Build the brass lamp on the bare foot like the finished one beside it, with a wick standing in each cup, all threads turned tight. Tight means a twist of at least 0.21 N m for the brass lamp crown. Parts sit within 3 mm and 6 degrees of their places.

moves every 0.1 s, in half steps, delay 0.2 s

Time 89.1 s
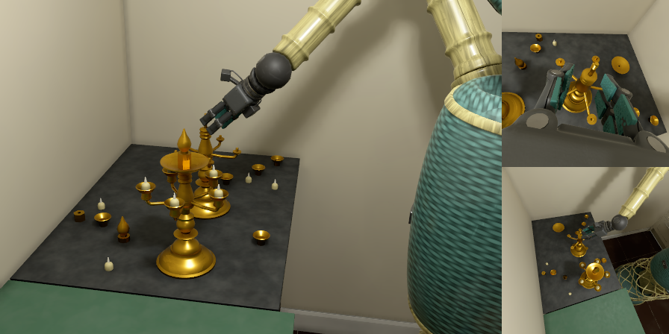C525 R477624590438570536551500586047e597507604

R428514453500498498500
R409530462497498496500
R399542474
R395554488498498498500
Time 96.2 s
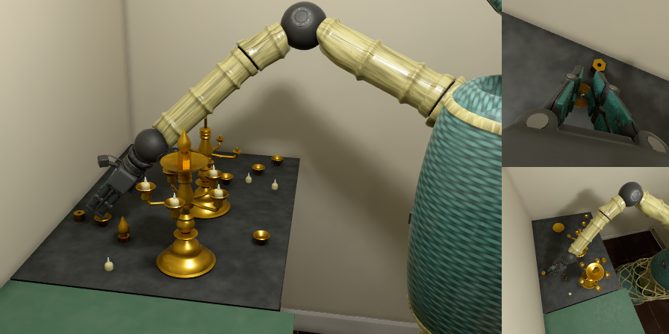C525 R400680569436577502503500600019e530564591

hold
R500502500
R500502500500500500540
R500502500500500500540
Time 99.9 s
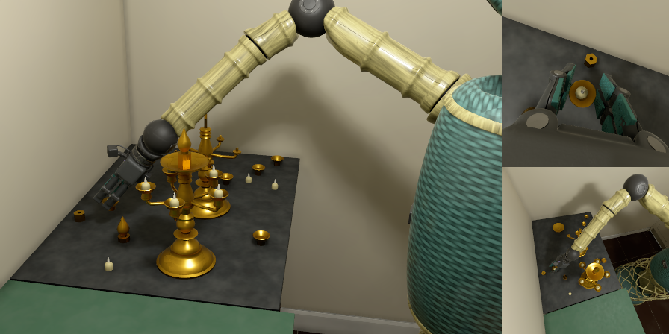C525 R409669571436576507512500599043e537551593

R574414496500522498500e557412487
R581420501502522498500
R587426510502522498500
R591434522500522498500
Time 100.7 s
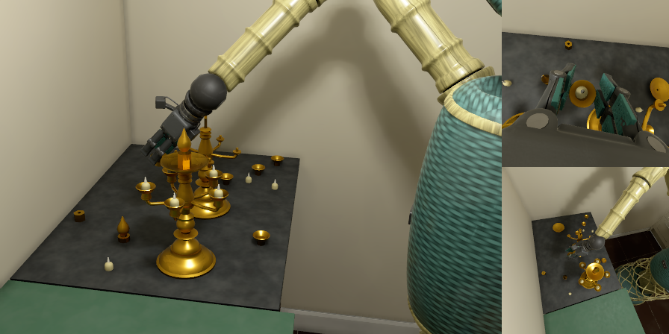C525 R445638576441576527542501591043e566519594

R555482526500512498500
R540488520500510498500
R524492512
R511498506
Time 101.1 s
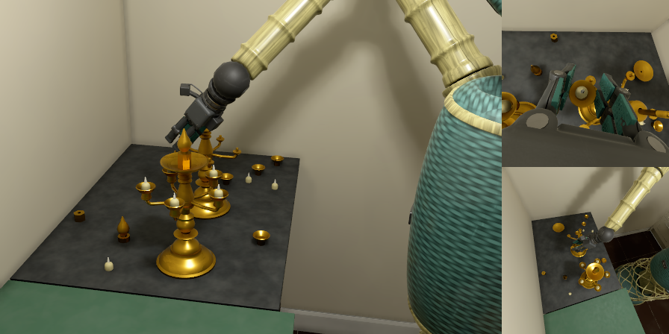C525 R457633582444576532550501587043e576513596

R502500502502502500500
R500500500
hold
R500498500
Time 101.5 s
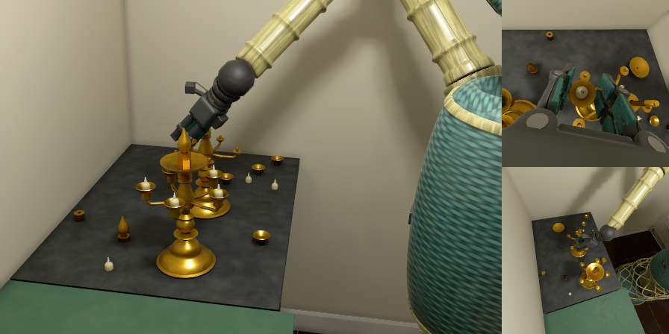C525 R458633583445576533551500586043e577513596

R494500503
R489500506
R480500511
R474502516
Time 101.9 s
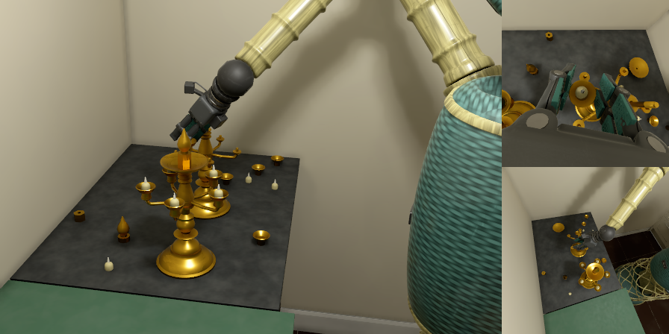C525 R457633583445576533551500586043e577513596

R469504521
R469504521e482512501
R474504516e486508500
R485506506e488508502
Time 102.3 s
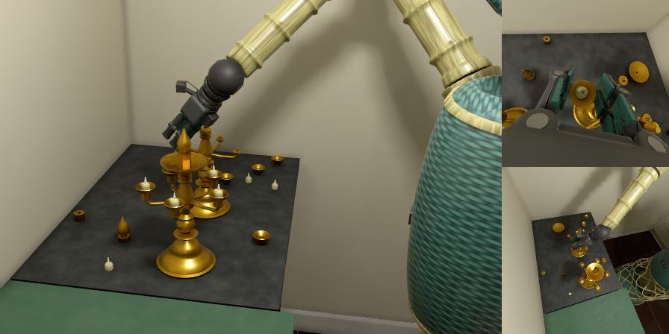C525 R451633588445577533551500586043e573516597

R492508503e492506501
R498510500e496504501
R500510500e496504501
R500510500
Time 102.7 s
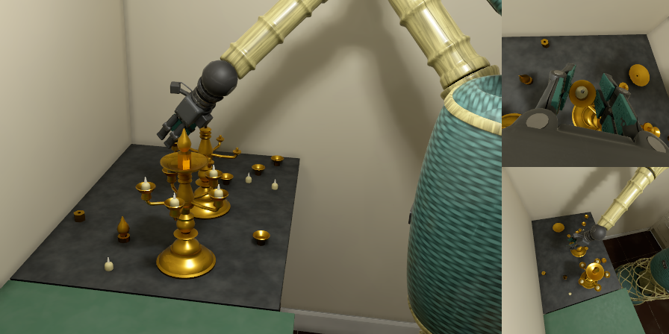C525 R449635589445577533551500586043e571517597

R500510502
R500508502
R500506500
R500504500
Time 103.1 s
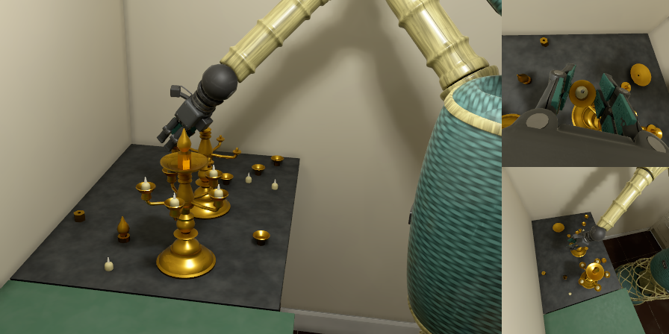C525 R449638589445577533551500586043e570519598

hold
hold
hold
R500500500500500500514
hold
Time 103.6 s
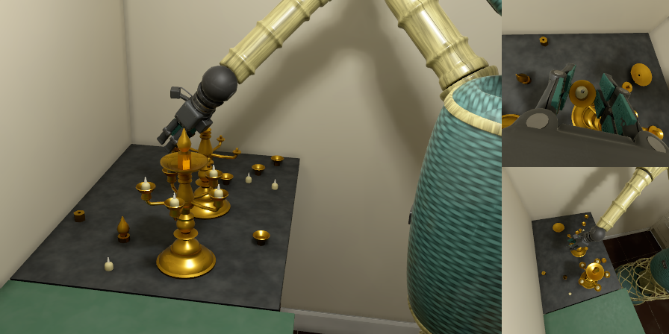C525 R449638589445577533551500586043e570519598

hold
hold
hold
hold
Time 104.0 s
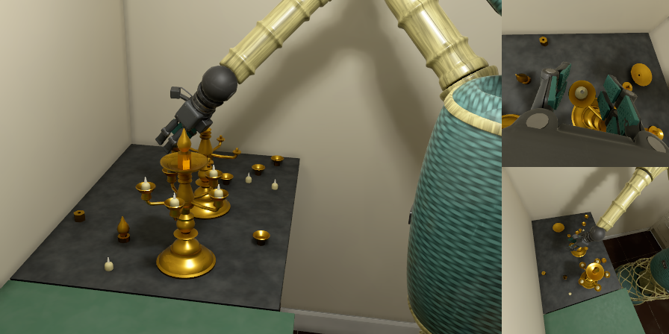C525 R449638590445577533551500586057e570519598

R502494498
R505488495
R509480494
R511472492
R513460490
R517452489
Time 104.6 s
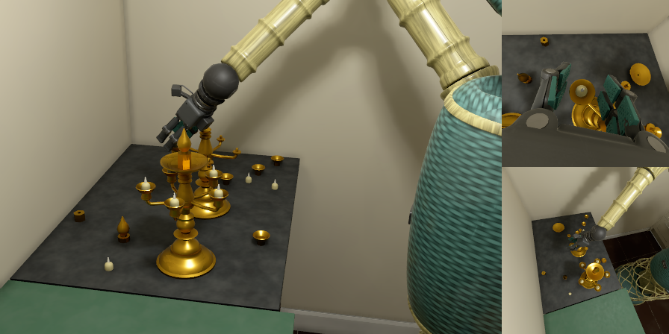C525 R450635589445576533551500586057e573517597

R519446495500498500500
R519444503500496500500
R513448520500494500500
R506460538500490500496
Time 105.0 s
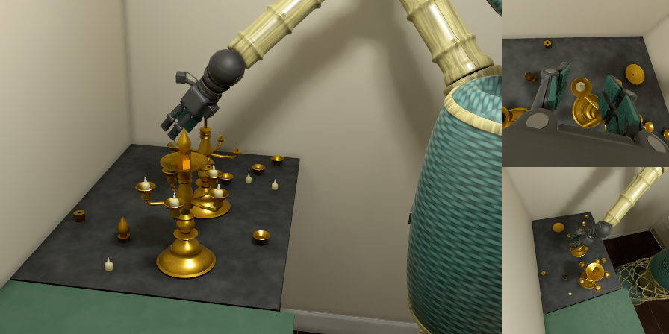C525 R453626587444576533550500586057e579513597

R499476559500486500500
R498496573498482500497
R496518588498478500500
R497536598500476500497
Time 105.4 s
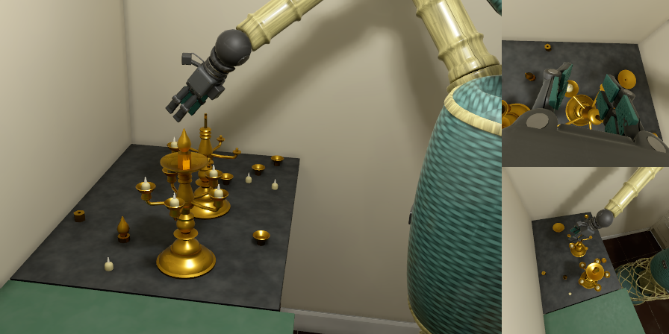C525 R455617597441576527542500591051e590515609

R500554599500476500500
R505570594500476500500e522574577
R512584585500478502500
R518596572500478502495
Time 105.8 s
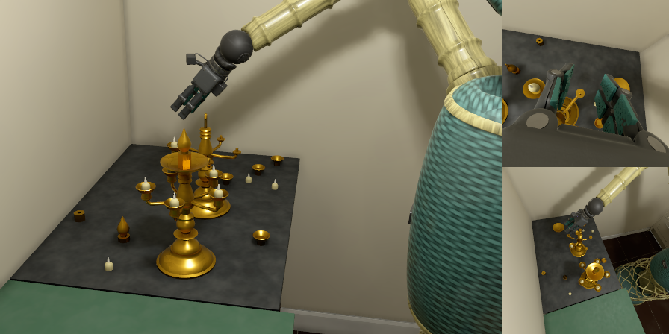C525 R454624616438577517527500596048e595525623

R523604555500478500500
R525606545500480500500
R525602532500482502500
R526596520500482502497
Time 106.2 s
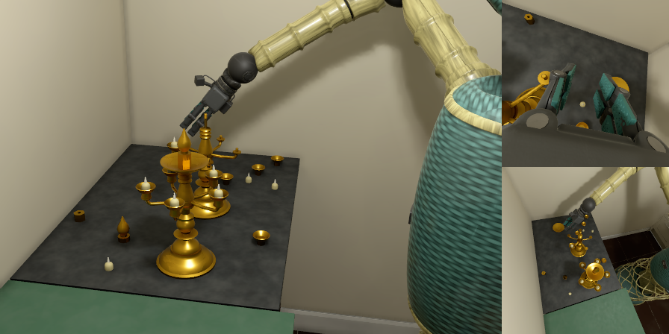C525 R458648633436577505509500600043e600548641

R522582511500486500500
R519568505500490500500
R514550500500492500500
R510534498500494500500
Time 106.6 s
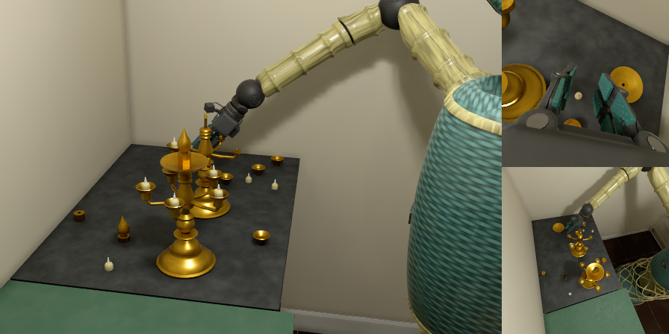C525 R463668638436577498497500600040e601561648

R506516499
R502504500
hold
hold
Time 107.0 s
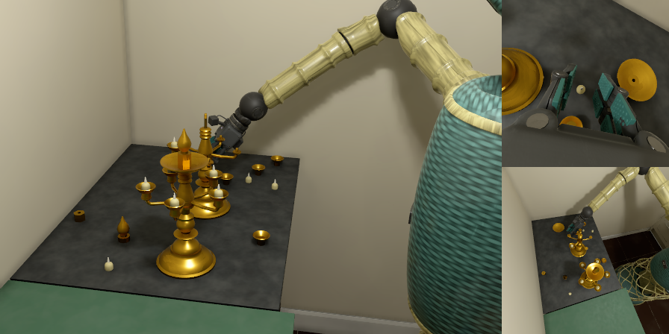C525 R465675638436577495493500600040e602565649

R496502499500504500500
R492506499500506500500e471474480
R489514498500508500500e460474476
R488524498500510500500e458486480
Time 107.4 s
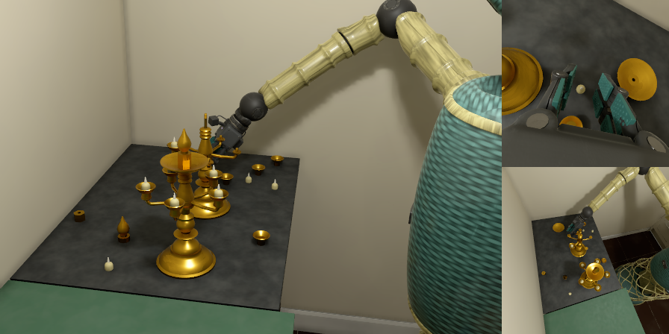C525 R465676638436577497495500600040e599562647

R488532500500510500500e466506491
R486534500502508500500
R490528500
R496520499500502500500
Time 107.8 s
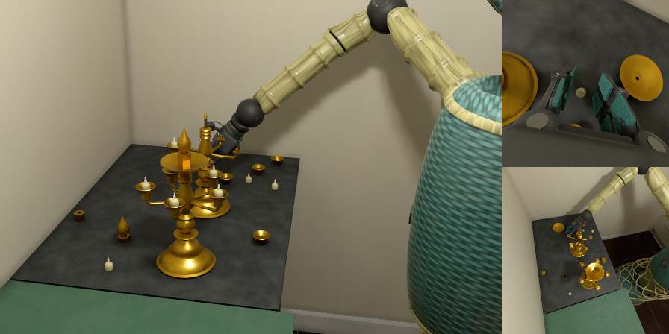C525 R462681638436577501502500600040e592563645

R498510498
hold
hold
R500498500500500500477
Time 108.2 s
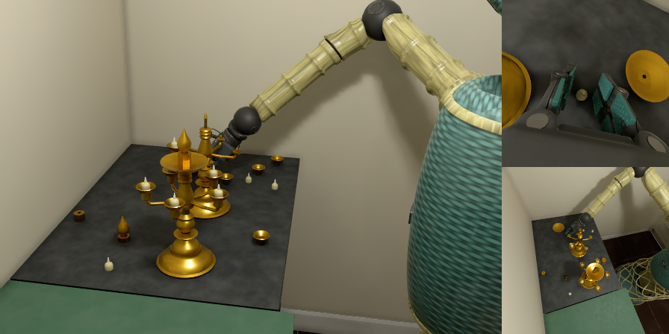C525 R461685638436577502503500600040e591566646

hold
hold
hold
hold
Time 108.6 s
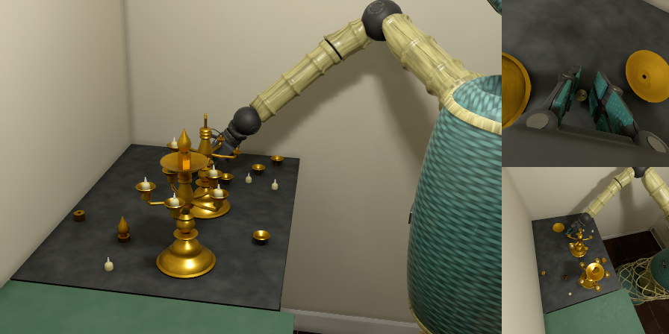C525 R461685638436577502503500600019e591566646

R500498498500500500497
hold
hold
R500500500
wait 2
R500494498
R502488500
R506478501
R512470500
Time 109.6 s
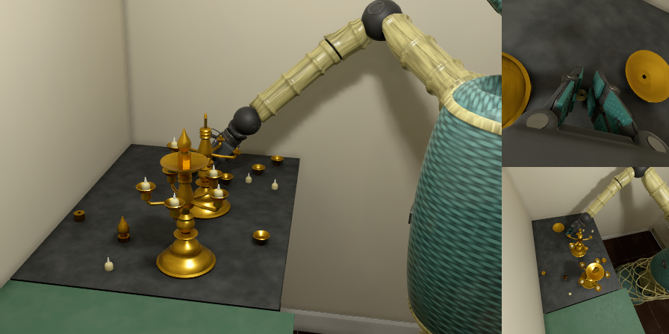C525 R461685638436577502503500600019e591565645

R526464500500498500500
R540462500
R555466499500496500500
R566474497
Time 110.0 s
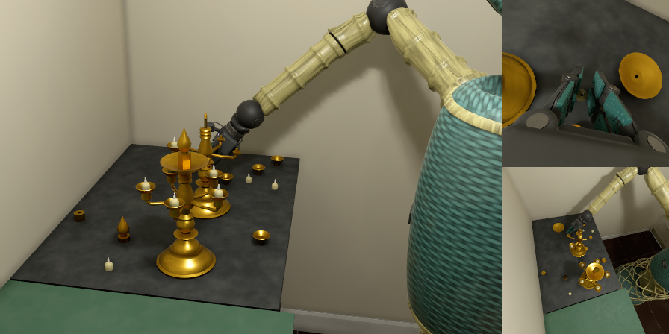C525 R464679638436576501503500600019e595560645

R572484495500496500500
R572494493
R562504492500496500500
R551514492
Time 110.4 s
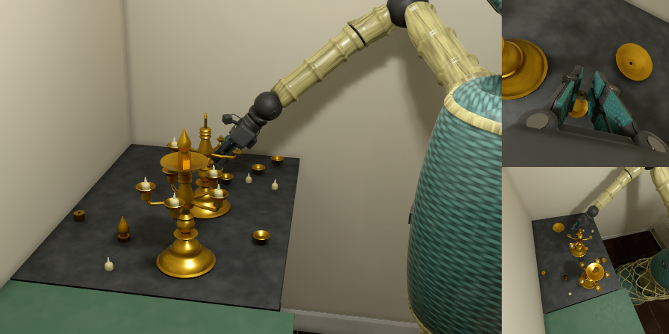C525 R480673638435576500500500600019e614557649

R533512491500498498500
R519508495
R507504495
R504502497
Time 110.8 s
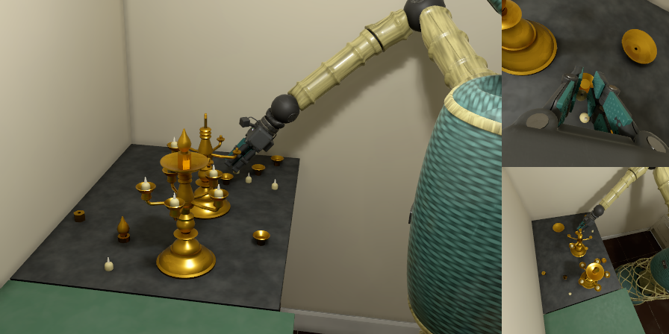C525 R489675637435576499498500600019e622560651

hold
hold
R494500499
R490500502
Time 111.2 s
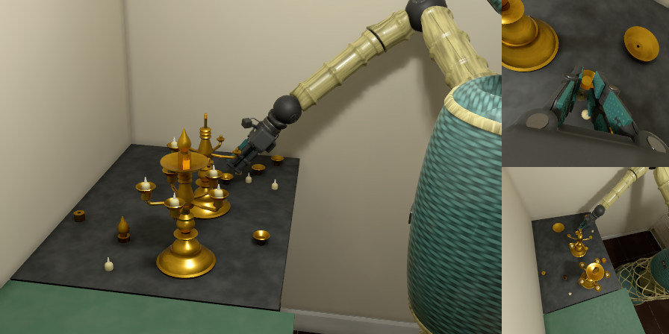C525 R490676637436577499498500600019e622560651

R482504503
R474506504
R469506507
R469506507
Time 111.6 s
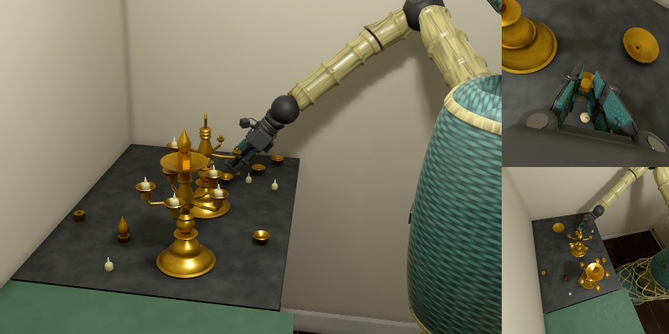C525 R487676637436577499498500600019e617559650

R476510504
R484510503
R492510501
R496508501
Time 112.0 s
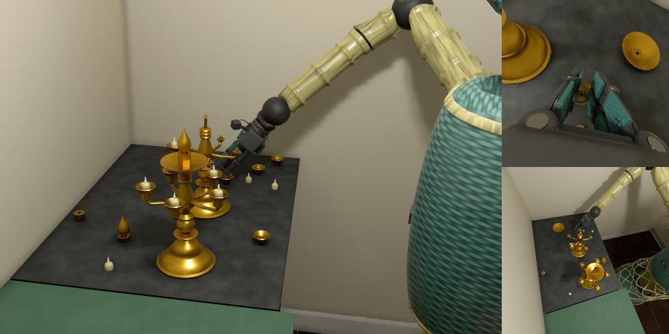C525 R481678639436577499498500600019e611559649

R500506498
hold
R500500500
R500500500500500500540
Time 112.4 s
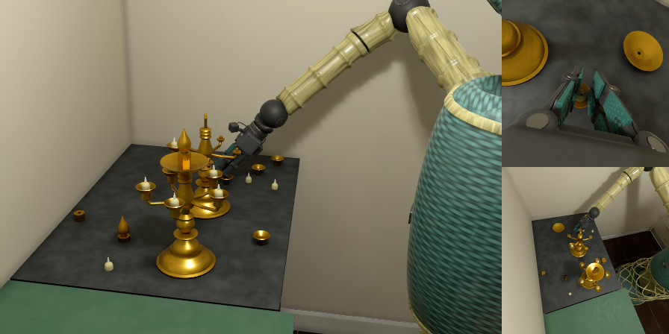C525 R481680639436577499498500600019e610561650

R500500498500500500540
R500500498500500500540
R500498500500500500531
hold
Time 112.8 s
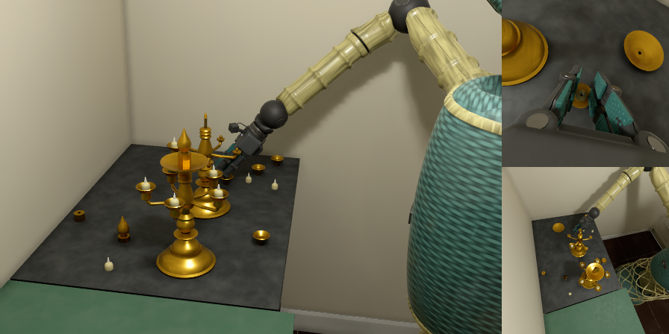C525 R480680639436577499498500600033e610561650

hold
hold
R500500498
hold
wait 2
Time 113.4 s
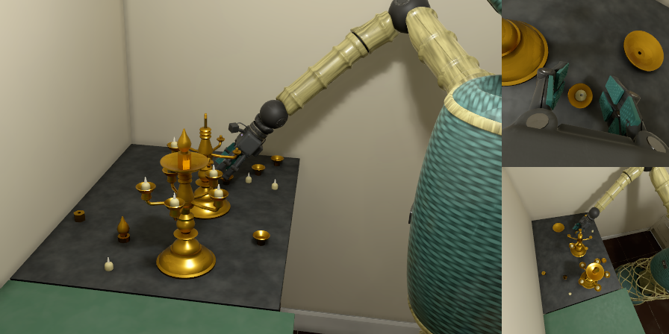C525 R480680639436577499498500600064e610561650

R502502500
R502506500
R502512498
R502514498
R502512498
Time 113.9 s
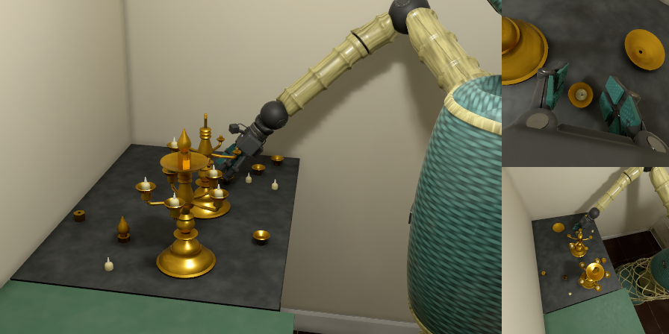C525 R481682639436577499498500600064e611563651

R502508498
hold
R500502498
R500500498500500500469
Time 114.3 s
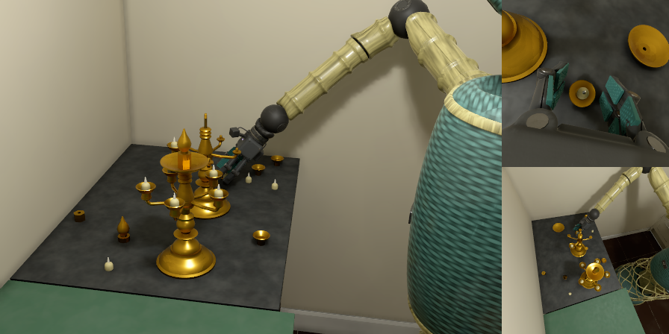C525 R481684639436577499498500600064e611565652

hold
hold
hold
hold
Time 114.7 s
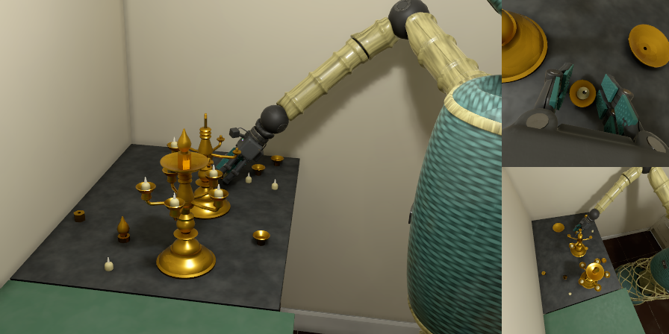C525 R481684639436577499498500600043e611565652

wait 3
R500494500
R500488500
R500478498
R500470498
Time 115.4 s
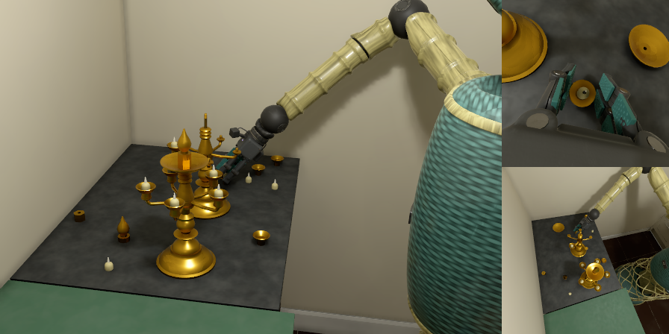C525 R481684639436577499498500600042e611565652

R500458500
R500450500
R500440498
R500432498e517454481
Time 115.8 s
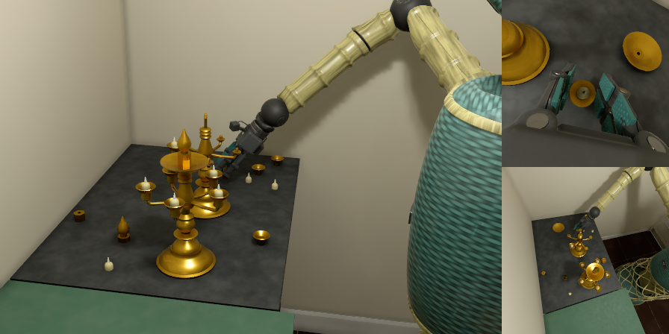C525 R481676639436576498498500600042e611555647

R495428497
R491426497500496500500
R483426497500494500500
R475426494500492500500
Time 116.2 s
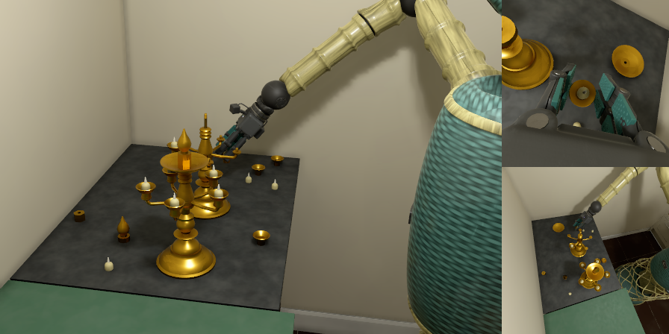C525 R480661638436577498498500600042e617549646

R466428487500488500500
R460432478500486502500
R458442464500484502500
R458448452500484500500
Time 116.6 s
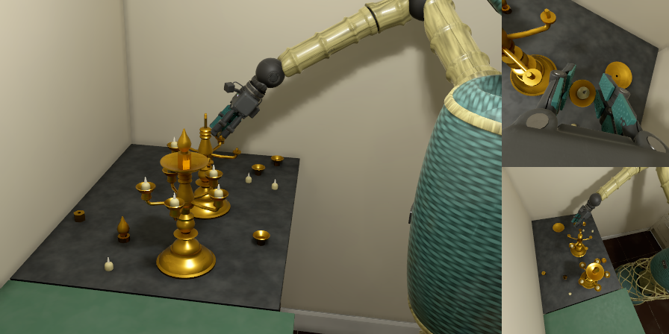C525 R475645636436577494490500600042e620553648

R463460445500486500500
R469468444500486502500
R479478447500488502500
R488488453500492500500e480488489
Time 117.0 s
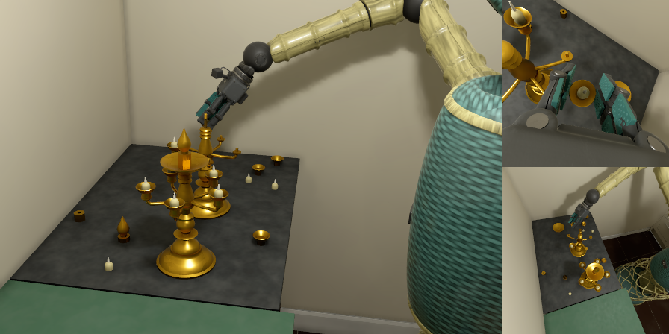C525 R466635626437577487479500598042e615553647

R492494465e486488490
R496496476498498500500e491494495
R498498488e498498498
hold
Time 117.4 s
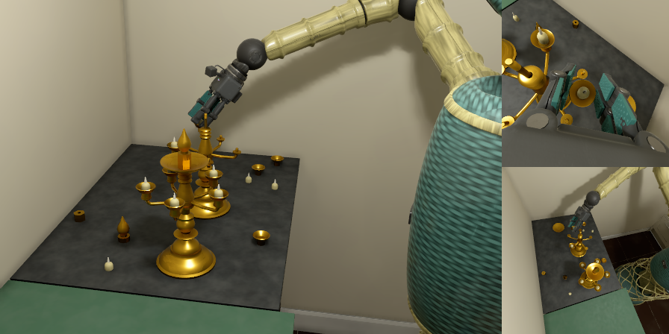C525 R464633617438577484474500597042e612550645

hold
hold
R495500497
R489500496
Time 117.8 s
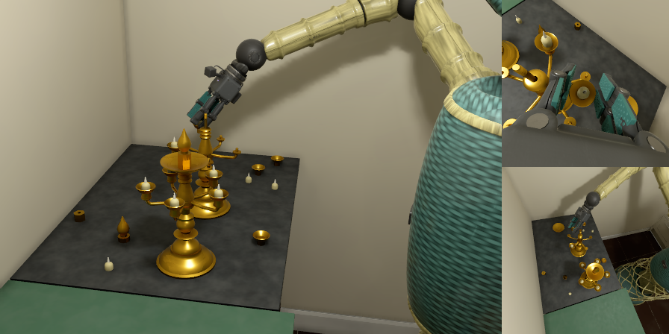C525 R463633616438576483474500596042e611551645

R477500496
R467500493
R462504492
R464504492
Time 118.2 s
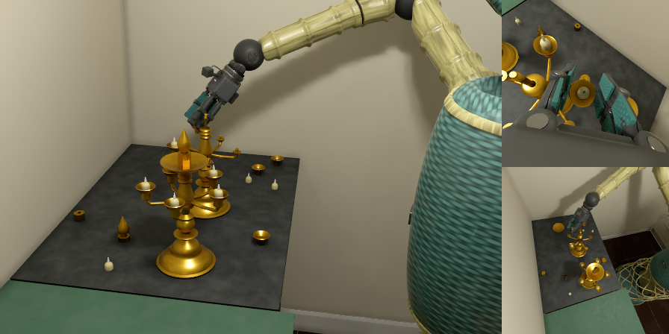C525 R460633616438576483474501596042e607551644

R472504492
R483506497
R492508499
R498510498
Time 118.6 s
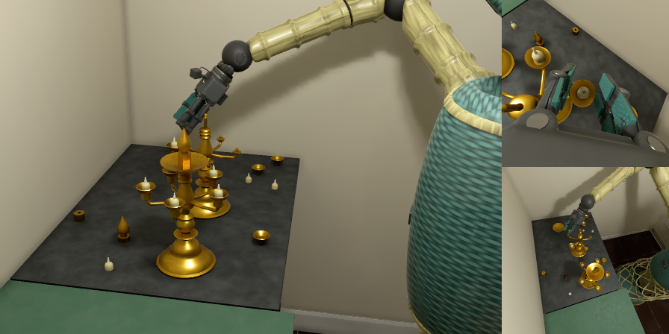C525 R453634614438576483474500596042e600552643

R500510498
R500510498
R502510498
R502508500
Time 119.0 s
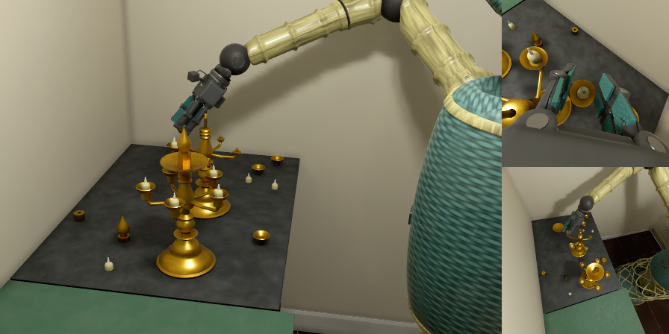C525 R452636614438576483474500596042e600552643

R500506500
hold
R500500498
hold
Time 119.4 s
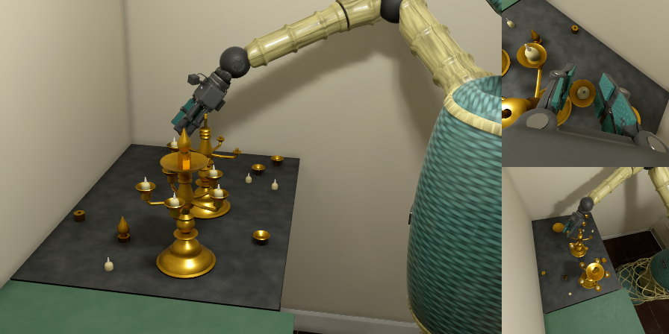C525 R452638614438576483474500596042e599553643

hold
R500500498502500500514
hold
hold
hold
